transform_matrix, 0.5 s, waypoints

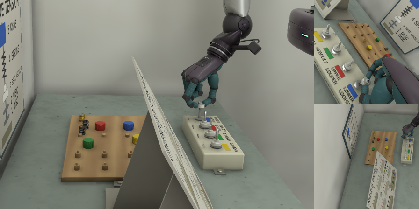R 350 -61 59, 0 0 -100, 86 50 0, 7, tips 18 31 107, 19 62 108, 6 45 63, -10 42 56, -22 42 51. Base. Camera 511 1062 423, -4 -95 -30, -100 3 5
matrix: -0.505 0.863 0.001 0.350 0.863 0.505 0.000 -0.061 0.000 0.001 -1.000 0.059; gripper: 0.007; thumb: 0.018 0.031 0.107; index: 0.019 0.062 0.108; middle: 0.006 0.045 0.063; ring: -0.010 0.042 0.056; little: -0.022 0.042 0.051
base: 0.000 0.000 0.000

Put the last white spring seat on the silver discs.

matrix: -0.504 0.863 -0.005 0.350 0.863 0.504 -0.001 -0.061 0.002 -0.005 -1.000 0.051; gripper: 0.000; thumb: 0.018 0.039 0.103; index: 0.020 0.053 0.104; ring: -0.011 0.043 0.056; little: -0.021 0.041 0.052
